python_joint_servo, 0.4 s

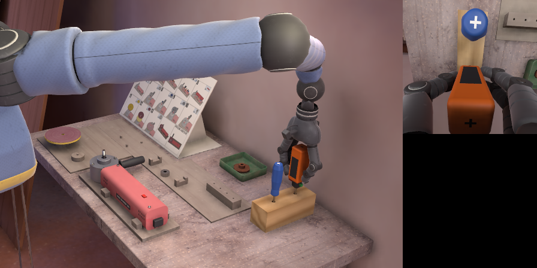R joints 107 50 -126 86 -68 12 46, 822 -493 139, -1 1 -100, 18 98 0, 38, tips 0 -31 177, 15 29 179, -15 30 179. Torso joints 782. Base. Camera -508 -1361 1026, 65 62 -45, 71 -71 5
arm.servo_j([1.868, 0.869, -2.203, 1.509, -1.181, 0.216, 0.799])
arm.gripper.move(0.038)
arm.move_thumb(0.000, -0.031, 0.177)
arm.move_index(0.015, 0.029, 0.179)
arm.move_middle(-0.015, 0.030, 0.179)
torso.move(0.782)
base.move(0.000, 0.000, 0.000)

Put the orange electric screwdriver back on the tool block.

arm.servo_j([1.868, 0.869, -2.203, 1.510, -1.180, 0.215, 0.800])
arm.gripper.move(0.050)
arm.move_thumb(0.000, -0.038, 0.177)
arm.move_index(0.015, 0.037, 0.179)
arm.move_middle(-0.015, 0.036, 0.179)
